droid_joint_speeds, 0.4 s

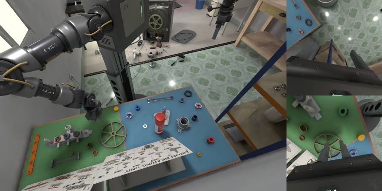R joints 5 99 -74 134 -23 -32 82, 131 -491 134, 0 0 -100, -40 92 0, 33. L joints 118 31 -121 93 -73 22 149, 563 288 384, 0 0 -100, 0 100 0, 110. Torso joints 940. Base. Camera 589 -645 852, -34 48 -81, 86 50 -6

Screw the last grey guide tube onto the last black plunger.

[0.49, -0.78, 0.61, 0.24, -1.77, -0.22, 0.29, 0.70, 0.00, 0.00, 0.00, 0.00, 0.00, 0.00, 0.00, 0.00, 0.000, 0.000, 0.000, 0.000]
